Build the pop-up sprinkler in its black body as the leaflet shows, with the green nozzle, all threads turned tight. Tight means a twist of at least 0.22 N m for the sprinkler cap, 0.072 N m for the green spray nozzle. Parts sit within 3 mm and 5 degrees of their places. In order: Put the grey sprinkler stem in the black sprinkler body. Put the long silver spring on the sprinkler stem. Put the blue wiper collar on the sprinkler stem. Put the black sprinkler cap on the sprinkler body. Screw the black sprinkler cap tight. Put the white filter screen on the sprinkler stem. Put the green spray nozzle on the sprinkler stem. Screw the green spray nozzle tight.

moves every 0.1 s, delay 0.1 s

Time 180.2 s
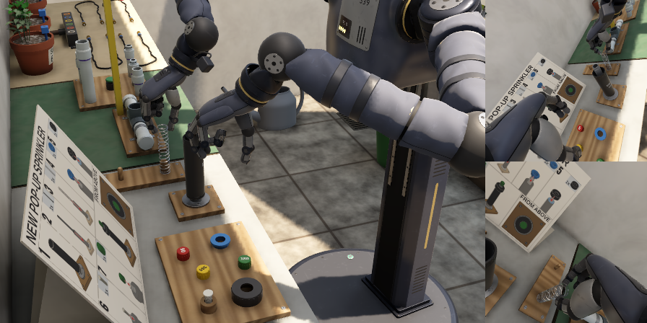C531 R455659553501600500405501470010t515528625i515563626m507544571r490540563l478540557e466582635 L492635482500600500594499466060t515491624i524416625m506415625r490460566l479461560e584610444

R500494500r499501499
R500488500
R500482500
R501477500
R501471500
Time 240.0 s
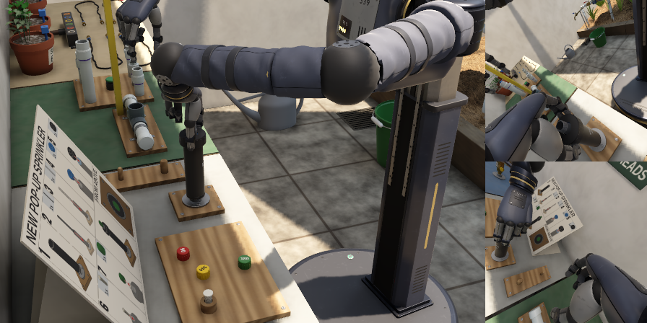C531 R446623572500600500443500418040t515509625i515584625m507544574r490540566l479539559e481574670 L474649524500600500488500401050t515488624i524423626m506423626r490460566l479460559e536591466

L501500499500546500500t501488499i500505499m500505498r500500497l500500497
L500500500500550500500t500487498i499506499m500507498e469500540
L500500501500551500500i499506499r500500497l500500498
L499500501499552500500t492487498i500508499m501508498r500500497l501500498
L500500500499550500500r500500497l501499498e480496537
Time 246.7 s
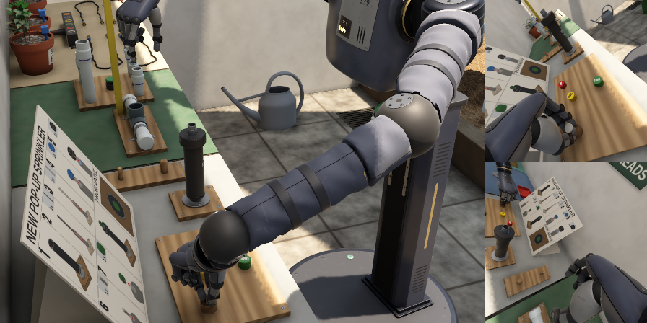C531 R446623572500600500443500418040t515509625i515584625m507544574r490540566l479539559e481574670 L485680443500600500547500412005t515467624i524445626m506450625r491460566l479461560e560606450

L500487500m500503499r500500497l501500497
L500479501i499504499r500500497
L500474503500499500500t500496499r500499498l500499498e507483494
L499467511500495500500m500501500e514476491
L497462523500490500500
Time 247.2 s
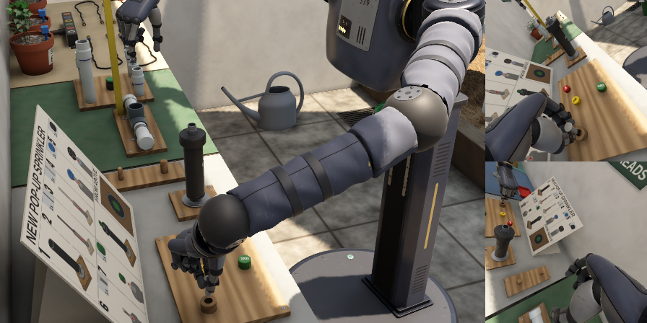C531 R446623572500600500443500418040t515509625i515584625m507544574r490540566l479539559e481574670 L485670444500600500548500412002t515465625i524444626m506452625r490460561l479460556e564598447

L496461535500485500500
L495463542500483500500
L494463545500482500500
L494464545501481500500e511470499
L493465545501481500500e506467502
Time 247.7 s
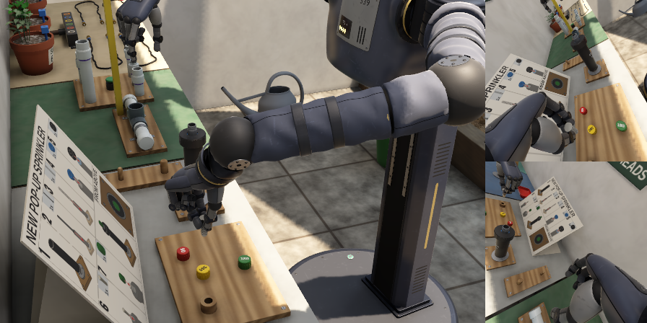C531 R446623572500600500443500418040t515509625i515584625m507544574r490540566l479539559e481574670 L482650463500600499571500429002t515465625i524444626m506452625r490459561l478460555e575584444

L494466546501481500500t500495498i499504498r500499499l500500499e502469504
L493470549501480500500e494467508
L493475551501478499500
L493482552501478499500t501495499
L493488551500478500500
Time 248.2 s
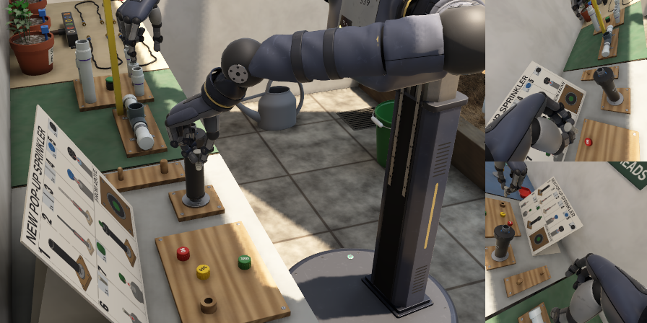C531 R446623572500600500443500418040t515509625i515584625m507544574r490540566l479539559e481574670 L479634489500600500592500460002t515465624i524444625m506452625r490458560l478460555e571565449

L492491552500477500500e470473523
L492492553500477500500
L492494550501478500500
L493494544501480501500
L495498532501485500500
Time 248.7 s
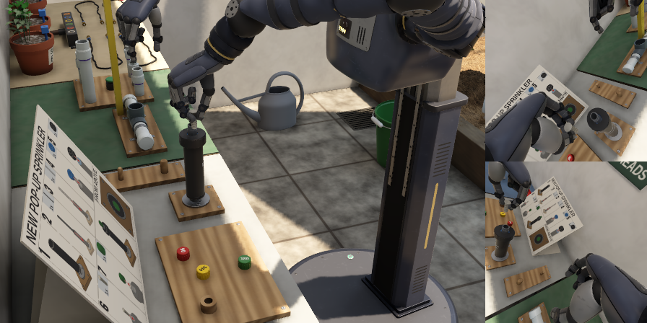C531 R446623572500600500443500418040t515509625i515584625m507544574r490540566l479539559e481574670 L475630516500600500600500498002t515465624i524444625m506452625r490458560l478460555e553553464

L497503519500492500500
L499505507500496500500
hold
hold
hold
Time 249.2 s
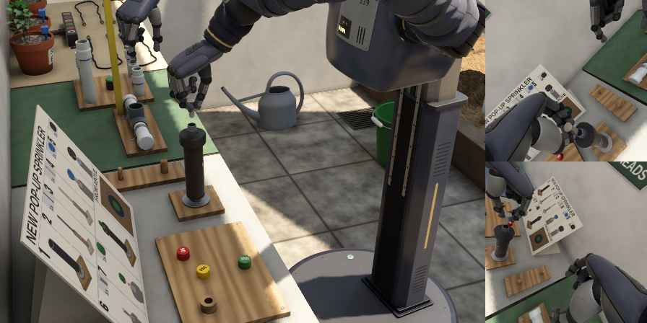C531 R446623572500600500443500418040t515509625i515584625m507544574r490540566l479539559e481574670 L474631523500600500600500509002t515465624i524444625m506452625r490458560l478460555e548552468

L500503500
L500507500e498501501
L500509500e497502501
L500509500e496503500
L500511500e496505499
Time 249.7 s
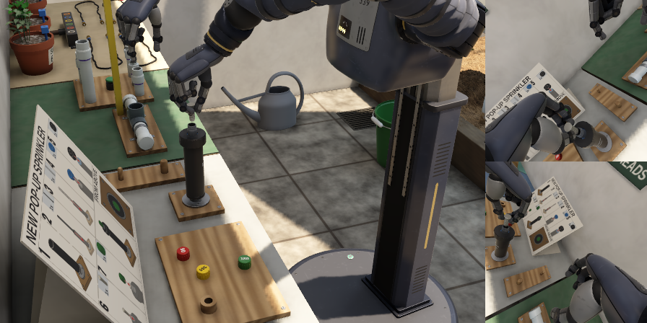C531 R446623572500600500443500418040t515509625i515584625m507544574r490540566l479539559e481574670 L474634523500600500600500509002t515465624i524444625m506452625r490458560l478460555e547553469

L501512500e496506500
L501511500e496506500
L500508500
hold
L500501500
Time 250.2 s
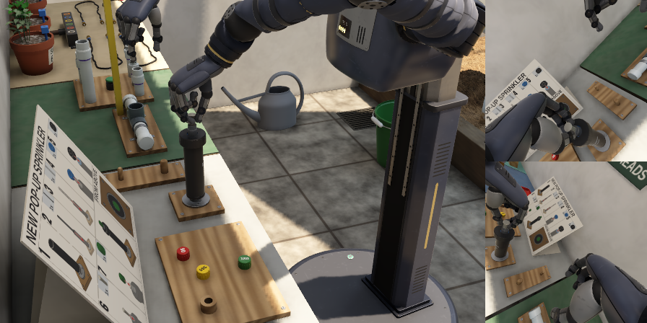C531 R446623572500600500443500418040t515509625i515584625m507544574r490540566l479539559e481573670 L474639523500600500600500509002t515465624i524444625m506452625r490458560l478460555e545556468

hold
hold
Lt500498500i500502500
L500499500t501500500i500501500m500501500
L500498500t500501500i500499500m500498500
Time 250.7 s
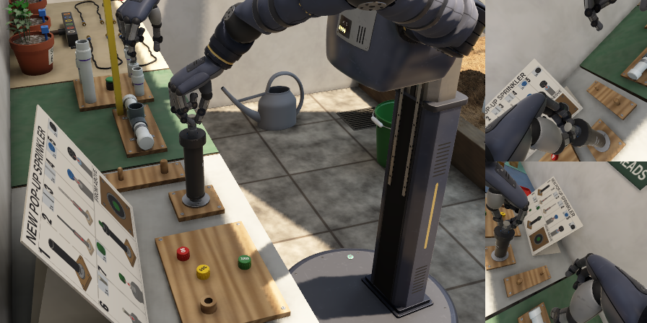C531 R446623572500600500443500418040t515509625i515584625m507544574r490540566l479539559e481573670 L474639523500600500600500509003t515466625i524444626m506452625r490458560l478460555e545556468

L500497500t500503500i500497500m500497500
L501493498t500504500i500496500m500495500
L504491494500498500500t500507499i500492499m500487500r500500501l500500501
L510499482500494500500t500514500i500485500m500479500r500501503l501501502
L516510469500490500500t500514500i500485500m500480500r500502503l501502503e518504484
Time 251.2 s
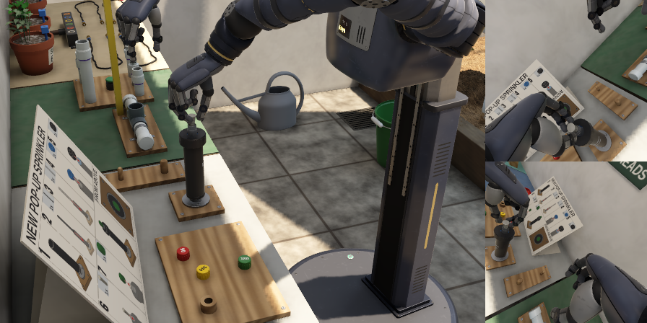C531 R446623572500600500443500418040t515509625i515584625m507544574r490540566l479539559e481573670 L475636521500600500599500511018t515472624i524437625m506442625r490458561l478460555e549555466

L520521460500488500500t500508500m500485500r500501503e520510480
L522527458500487500500m500493500l500500502e521523474
L522531458500487500500r500500502e523534470
L522532458500487500500l500500501e526541470
L522531458500487500500l500500501e528538475
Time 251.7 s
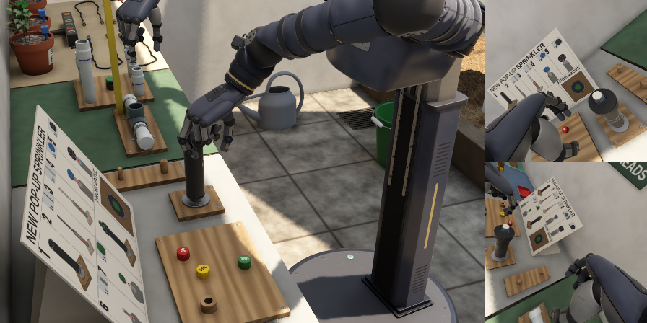C531 R446623572500600500443500418040t515509625i515584625m507544574r490540566l479539559e481574670 L486649500500600500594500533044t515483624i524424625m506424625r491460565l479461559e561568452

L522531458500487500500e530537479
L522531458500487499500e530532483
L521531459500487500500e529531487
L519530462499488500500e528528489
L516528468499490500500e519520494
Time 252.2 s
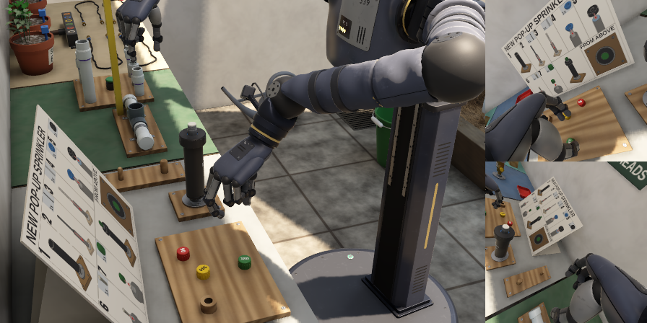C531 R446623572500600500443500418040t515509625i515584625m507544574r490540566l479539559e481574670 L497666478500600501583500555044t515483624i524424625m506424625r491460565l479461559e576586443

L510522480500494500500e509513498
L504517492500497500500
L501509498
hold
hold
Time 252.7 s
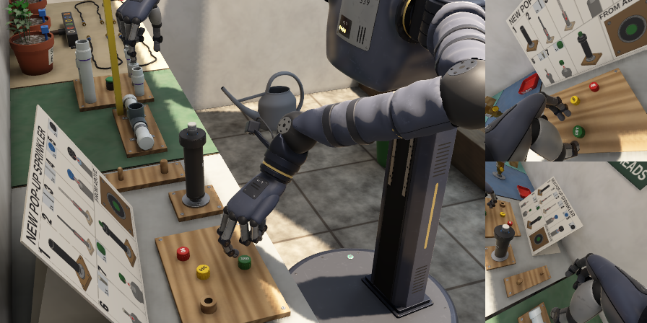C531 R446623572500600500443500418040t515509625i515584625m507544574r490540566l479539559e481573670 L500675470500600500579500562044t515483624i524424625m506424625r491460565l479461559e579590443

hold
L500500501
L500503501t500495500i500505500m500505500
L500507500
L500513500i500505500m500505500
L500519500t500496500i500505500m500505500
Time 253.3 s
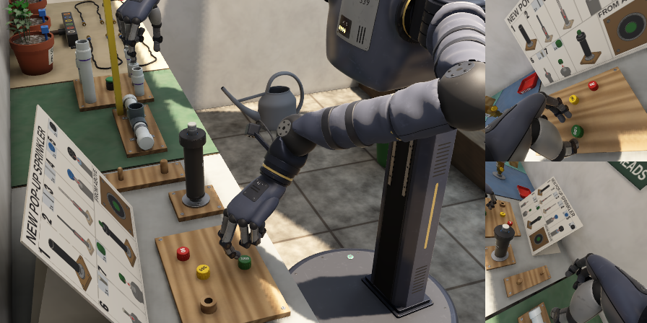C531 R446623572500600500443500418040t515509625i515584625m507544574r490540566l479539559e481573670 L500678470500600500579500562035t515478624i524429625m506429625r491460565l479461559e578591443

L500520500i500505500m500505500
L500516500t500496500i500505500m500505500
L500509500t500496500i500505500m500505500
L500504500t500496500i500505500m500505500
Lt500496500i500506500m500505500
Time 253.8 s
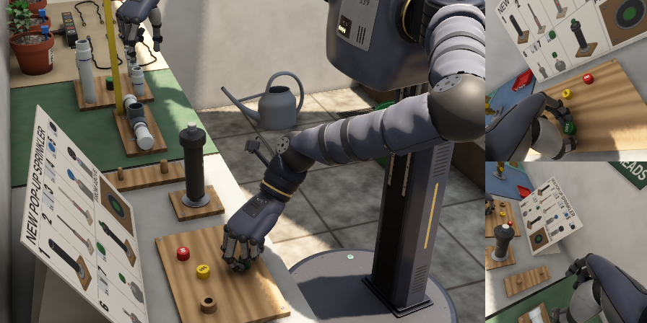C531 R446623572500600500443500418040t515509625i515584625m507544574r490540566l479539559e481573670 L500685470500600500579500562021t516473624i524437626m506437625r491460565l479461559e576595443

Lt499496500i500506500m500505500
Lt499500500i500504500m500505500
Lt500495499i499502499m500501499
Lt501490497i499502498m500502498r499499498l500499498
L500497500t502486496i499504498m500503497r500500497l501500497
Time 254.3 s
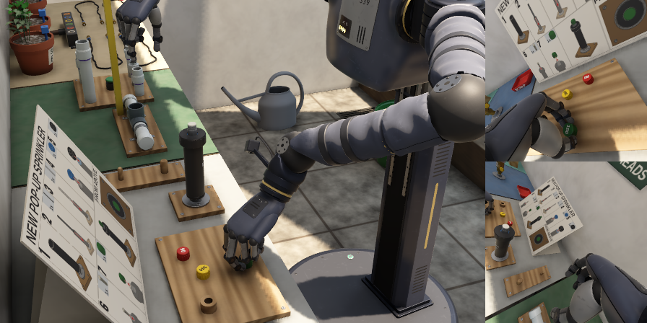C531 R446623572500600500443500418040t515509625i515584625m507544574r490540566l479539559e481573670 L500685470500600500579500562017t515472624i524440625m506439625r490460565l479461559e576595443

L500490500t502488497m500505498r500500497l501499497e500493500
L499479503500497500500i499507498m500506498r500500497l501499498e499488500
Re500500500 L497468508500492500500r500500497l500500498e495485501
L492460516500486500500r500500497l500500498e484484504
L488456523500480500500e470482509
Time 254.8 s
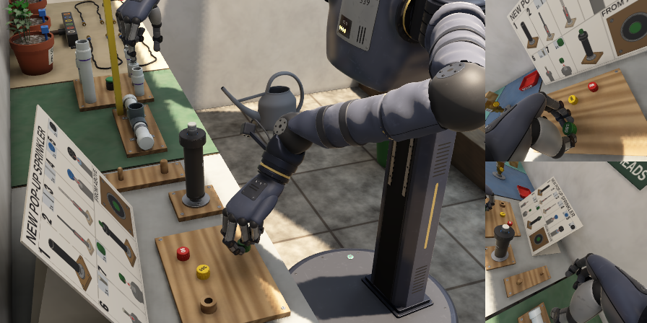C531 R446623572500600500443500418040t515509625i515584625m507544574r490540566l479539559e481574670 L499672474500600500571500570016t515471624i524440625m506440625r490460560l479460555e573589444

L486454527500476499500r500499497l500499498e461481514
L485453529500474499500e455480520
L485453529500473499500e456479523
L485453529500473500500r499499498l500499498
L484457531500472500500e456476533
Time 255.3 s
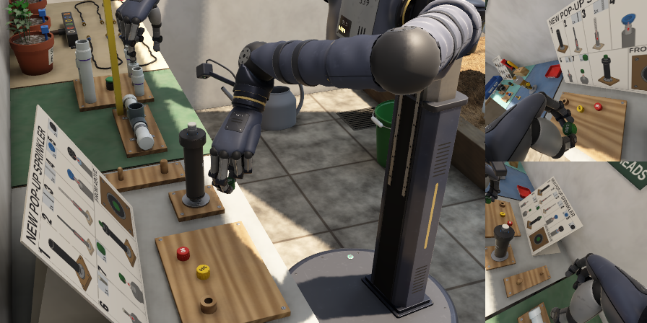C531 R446623572500600500443500418040t515509625i515584625m507544574r490540566l479539559e481574670 L491647488499600500532500595016t515471624i524440625m506440625r490459557l478459552e552579454

L482461535500469499500e454465543
L481470538500466499500r500498499e455461553
L480481540500464499500e459467559
L480491541500463500500e463476561
L480497540500463500500e467489559
